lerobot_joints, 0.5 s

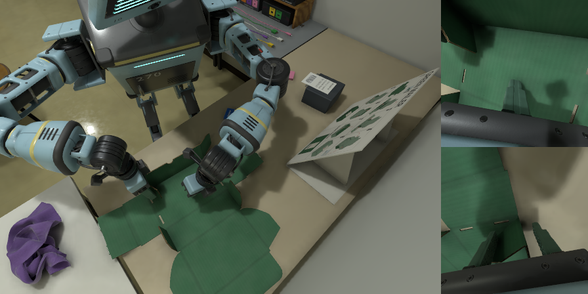R joints 137 43 -108 110 97 -69 -38, 505 -165 36, 4 15 -99, -98 -21 -7, 64. L joints 123 11 -97 70 112 -69 64, 568 -37 17, -17 -39 -91, -22 91 -35, 0. Torso joints 274. Base. Camera 885 -44 714, -53 18 -83, 36 93 -3
{"right_j1.pos": 137.0, "right_j2.pos": 43.1, "right_j3.pos": -108.1, "right_j4.pos": 110.2, "right_j5.pos": 96.7, "right_j6.pos": -68.9, "right_j7.pos": -37.7, "right_grip.pos": 58, "left_j1.pos": 123.1, "left_j2.pos": 11.4, "left_j3.pos": -96.7, "left_j4.pos": 69.7, "left_j5.pos": 112.3, "left_j6.pos": -68.9, "left_j7.pos": 64.2, "left_grip.pos": 0, "t1.pos": 274.1, "forward.pos": 0.0, "left.pos": 0.0, "turn_left.pos": 0.0}

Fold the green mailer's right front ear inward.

{"right_j1.pos": 135.6, "right_j2.pos": 38.8, "right_j3.pos": -106.5, "right_j4.pos": 109.3, "right_j5.pos": 100.0, "right_j6.pos": -70.3, "right_j7.pos": -35.2, "right_grip.pos": 14, "left_j1.pos": 122.4, "left_j2.pos": 11.1, "left_j3.pos": -97.1, "left_j4.pos": 69.4, "left_j5.pos": 112.3, "left_j6.pos": -68.9, "left_j7.pos": 64.0, "left_grip.pos": 0, "t1.pos": 273.8, "forward.pos": -0.1, "left.pos": -0.1, "turn_left.pos": 0.0}
